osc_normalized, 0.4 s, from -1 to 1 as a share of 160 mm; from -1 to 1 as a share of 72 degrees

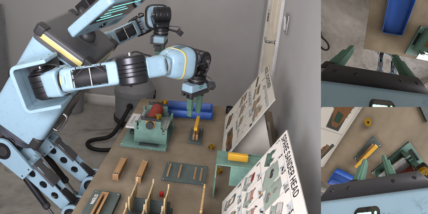R 583 -55 121, -1 0 -100, -53 -85 1, 40. L 385 281 211, 0 0 -100, 0 -100 0, 110. Base. Camera 699 -1559 752, -15 91 -38, 98 18 4

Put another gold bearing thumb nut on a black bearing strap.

[0.409, -0.253, -0.355, -0.001, -0.005, 0.029, 0.27, 0.000, 0.000, 0.000, 0.000, 0.000, 0.000, -1.00, 0.000, 0.000, 0.000]
